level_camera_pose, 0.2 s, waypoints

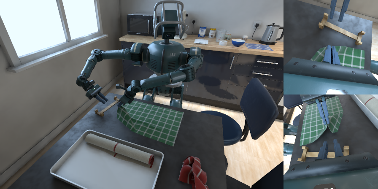R -252 617 885, 75 58 -31, -38 0 -92, 20. L -146 622 846, -55 81 21, 37 0 93, 3. Base. Camera 705, 0 54 84, 100 0 0
R437654471575558469462500408020 L463655462445581521537500593003 B500500500

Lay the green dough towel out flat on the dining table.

L465652462445581522537500593006
